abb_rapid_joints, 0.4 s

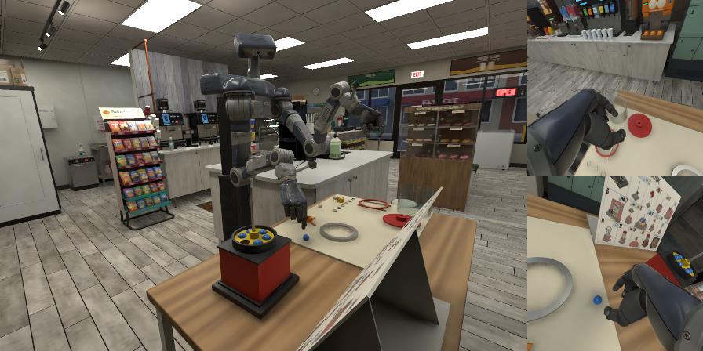R joints 63 -7 -41 113 -19 -73 32, 398 -354 977, 8 6 -99, 59 -81 0, 21, tips 15 22 125, 15 72 126, 6 43 74, -10 40 66, -22 39 60. L joints -21 54 -8 89 -12 -104 60, 578 -7 1244, 20 -38 -90, -87 -49 2, 16, tips 15 -25 124, 15 -68 125, 6 -43 75, -10 -40 66, -21 -39 59. Torso joints 748. Base. Camera 662 -1074 1314, -47 85 -22, 88 48 -4
T_ROB_R: MoveAbsJ [63.0,-7.2,-40.7,113.2,-18.5,-72.7,31.8], vmax, fine, tool0;
T_ROB_R: g_MoveTo 20.7;
T_ROB_R: Set_thumb [14.7,21.7,124.5];
T_ROB_R: Set_index [15.0,71.6,125.6];
T_ROB_R: Set_middle [6.2,43.3,74.2];
T_ROB_R: Set_ring [-9.8,40.0,66.3];
T_ROB_R: Set_little [-21.5,38.9,59.6];
T_ROB_L: MoveAbsJ [-21.5,54.3,-8.5,89.4,-12.2,-104.1,59.9], vmax, fine, tool0;
T_ROB_L: g_MoveTo 16.0;
T_ROB_L: Set_thumb [15.4,-24.9,124.4];
T_ROB_L: Set_index [15.4,-68.5,125.5];
T_ROB_L: Set_middle [6.4,-43.1,74.5];
T_ROB_L: Set_ring [-9.6,-40.2,65.7];
T_ROB_L: Set_little [-21.4,-39.3,59.4];
Set_torso [748.1];
Set_base [0.0,0.0,0.0];

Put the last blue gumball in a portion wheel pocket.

T_ROB_R: MoveAbsJ [62.6,-7.4,-40.9,111.7,-19.2,-71.3,32.9], vmax, fine, tool0;
T_ROB_R: g_MoveTo 20.5;
T_ROB_R: Set_thumb [14.9,21.3,124.5];
T_ROB_R: Set_index [14.9,71.4,125.6];
T_ROB_R: Set_middle [6.2,43.4,74.4];
T_ROB_R: Set_ring [-9.8,40.3,66.0];
T_ROB_R: Set_little [-21.3,38.9,59.6];
T_ROB_L: g_MoveTo 15.8;
T_ROB_L: Set_index [15.3,-68.5,125.5];
T_ROB_L: Set_middle [6.3,-43.2,74.7];
T_ROB_L: Set_ring [-9.6,-40.3,65.3];
T_ROB_L: Set_little [-21.2,-39.5,59.2];
Set_base [0.0,0.1,0.0];
